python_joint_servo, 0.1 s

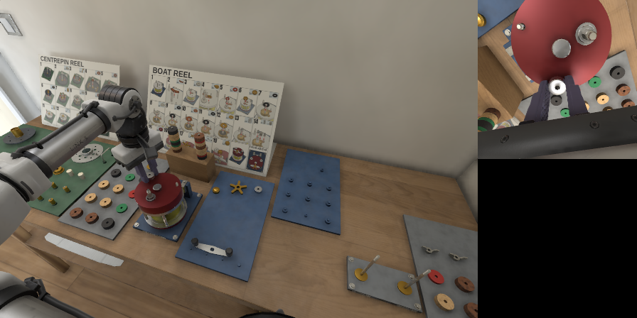R joints -98 101 89 97 -101 -90 -73, 586 397 138, 0 0 -100, -96 28 0, 23. Torso joints 645. Base. Head 18 43. Camera 249 26 602, 70 23 -68, 31 -95 0
arm.servo_j([-1.709, 1.769, 1.553, 1.686, -1.769, -1.564, -1.268])
arm.gripper.move(0.023)
torso.move(0.645)
base.move(0.000, 0.000, 0.000)
head.move(0.315, 0.749)

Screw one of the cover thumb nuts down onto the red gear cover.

arm.servo_j([-1.711, 1.738, 1.529, 1.690, -1.742, -1.590, -0.778])
arm.gripper.move(0.000)
torso.move(0.646)
head.move(0.313, 0.750)
